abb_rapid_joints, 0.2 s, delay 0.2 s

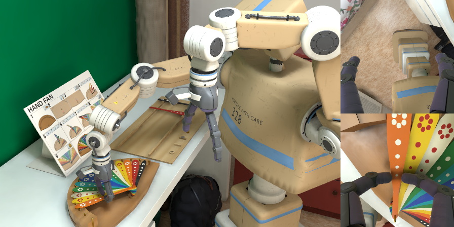R joints 93 7 -120 47 -67 20 -141, 511 -217 775, 1 0 -100, 9 -100 0, 14, tips 0 -16 130, 0 14 130. L joints 165 0 -143 84 -53 77 -107, 373 168 1168, 0 0 -100, 0 -100 0, 126, tips 0 75 146, 0 -74 147. Torso joints 437. Base. Camera 815 900 1678, -39 -80 -46, -90 44 0
T_ROB_R: MoveAbsJ [92.9,6.7,-119.6,47.1,-67.4,19.7,-140.9], vmax, fine, tool0;
T_ROB_R: g_MoveTo 13.7;
T_ROB_R: Set_thumb [0.0,-16.1,129.8];
T_ROB_R: Set_index [0.0,14.2,130.1];
T_ROB_L: MoveAbsJ [164.6,0.1,-143.5,83.7,-52.8,76.7,-106.9], vmax, fine, tool0;
T_ROB_L: g_MoveTo 126.1;
T_ROB_L: Set_thumb [0.0,74.6,146.0];
T_ROB_L: Set_index [0.0,-74.0,146.6];
Set_torso [437.0];
Set_base [0.0,0.0,0.0];

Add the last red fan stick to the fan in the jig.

T_ROB_R: MoveAbsJ [93.3,6.9,-119.4,47.6,-67.7,19.7,-140.8], vmax, fine, tool0;
T_ROB_R: g_MoveTo 18.6;
T_ROB_R: Set_thumb [0.0,-17.4,129.8];
T_ROB_R: Set_index [0.0,17.2,130.1];
